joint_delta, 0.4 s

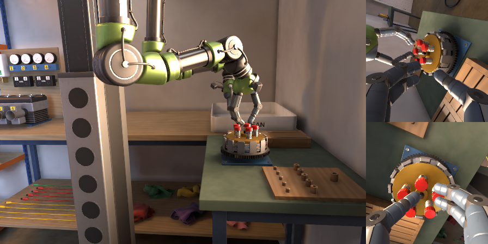R joints -39 -11 113 -8 -63 -167, 387 5 990, 0 0 -100, -89 -45 0, 21, tips 0 -19 145, 12 18 146, -12 19 146. L joints 23 -13 110 20 -108 -97, 361 174 1016, 9 -87 -48, -20 46 -87, 20, tips 0 19 146, 12 -18 146, -12 -18 147. Torso joints 810. Base. Camera 296 -873 1167, -13 97 -20, 99 12 -3

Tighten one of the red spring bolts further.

R520514478504509493501t500500500i500500499m500500500 L500499501500500500501t500500500i500500500m500500500 B500500500
